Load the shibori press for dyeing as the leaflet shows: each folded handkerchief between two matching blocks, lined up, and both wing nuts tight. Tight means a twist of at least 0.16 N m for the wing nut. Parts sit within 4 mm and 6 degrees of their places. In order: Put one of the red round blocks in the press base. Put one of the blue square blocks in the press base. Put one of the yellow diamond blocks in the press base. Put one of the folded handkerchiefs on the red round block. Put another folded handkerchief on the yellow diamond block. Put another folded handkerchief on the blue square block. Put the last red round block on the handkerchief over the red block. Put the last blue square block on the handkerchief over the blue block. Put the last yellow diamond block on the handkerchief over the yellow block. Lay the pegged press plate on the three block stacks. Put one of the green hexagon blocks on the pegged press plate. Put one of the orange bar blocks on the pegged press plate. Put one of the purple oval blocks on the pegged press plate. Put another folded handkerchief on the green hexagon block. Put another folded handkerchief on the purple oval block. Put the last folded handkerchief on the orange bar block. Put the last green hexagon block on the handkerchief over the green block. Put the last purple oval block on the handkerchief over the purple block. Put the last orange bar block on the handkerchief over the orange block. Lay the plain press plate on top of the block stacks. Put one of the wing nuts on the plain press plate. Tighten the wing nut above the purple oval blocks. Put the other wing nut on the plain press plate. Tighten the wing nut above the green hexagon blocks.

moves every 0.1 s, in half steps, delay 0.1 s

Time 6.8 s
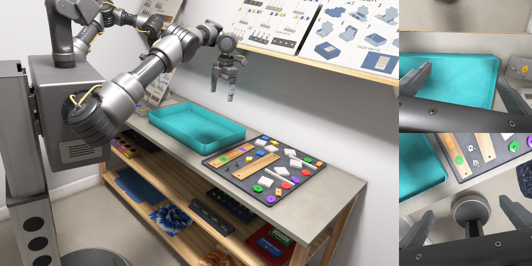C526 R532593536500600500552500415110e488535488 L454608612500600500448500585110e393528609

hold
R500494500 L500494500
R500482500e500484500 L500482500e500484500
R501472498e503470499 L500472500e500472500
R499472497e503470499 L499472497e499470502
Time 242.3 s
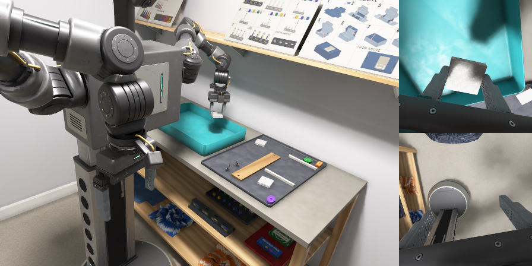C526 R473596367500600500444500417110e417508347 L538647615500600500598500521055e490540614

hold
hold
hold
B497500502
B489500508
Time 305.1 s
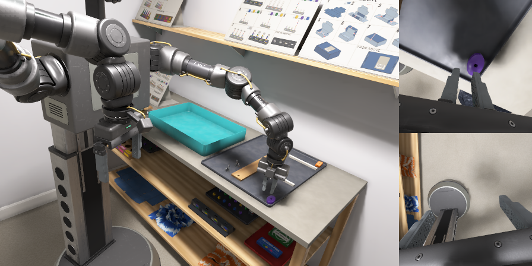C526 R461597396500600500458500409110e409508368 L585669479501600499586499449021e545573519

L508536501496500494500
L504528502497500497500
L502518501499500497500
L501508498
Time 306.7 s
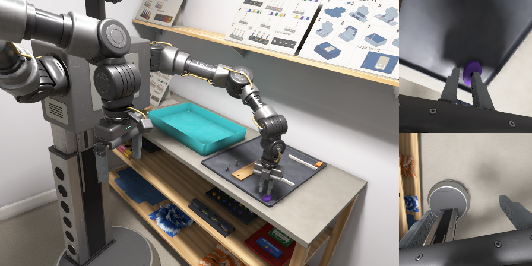C526 R462597396500600500458500409110e409508368 L584673484505600498586495449028e548573529

L515486489506516507500
L513496490505512504500
hold
L500500500500502500500
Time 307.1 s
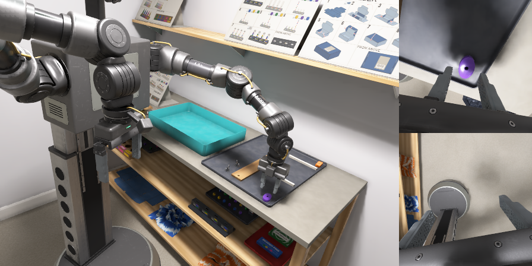C526 R461597396500600500458500409110e409508368 L586669482500600500581500441044e546572521

L499498502
hold
hold
hold
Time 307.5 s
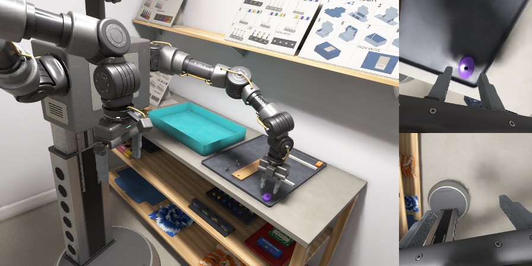C526 R461597397500600500458500409110e409508368 L586669482500600500580500441044e546572521

L501514498
L501528498500498500500
L501538498
L501538498
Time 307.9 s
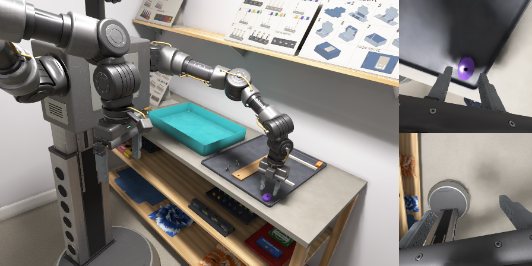C526 R461597396500600500458500409110e409508368 L586672482500600500581500441044e545575519

L499532497
L500522500
hold
hold
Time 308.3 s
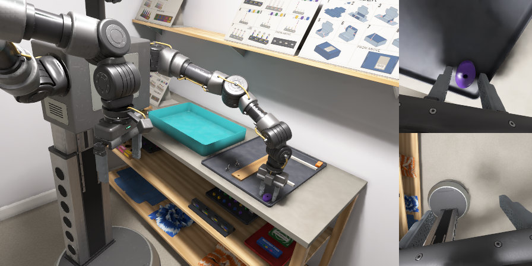C526 R461597396500600500458500409110e409508368 L586678481500600500581500441044e542580516

L500500500
L500500500500500500481
hold
hold
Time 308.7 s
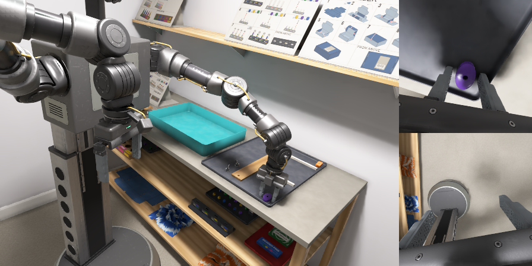C526 R461597396500600500458500409110e409508368 L586679481500600500581500441043e542581516

hold
hold
hold
L500500500500500500493
L500500500500500500504
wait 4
L499478502
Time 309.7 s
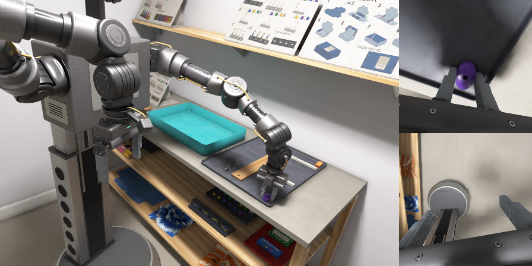C526 R461597396500600500458500409110e409508368 L586679481500600500581500441031e542581516

L498458506
L485440526
L469434554e541428604
L453440582499504502500e536430632
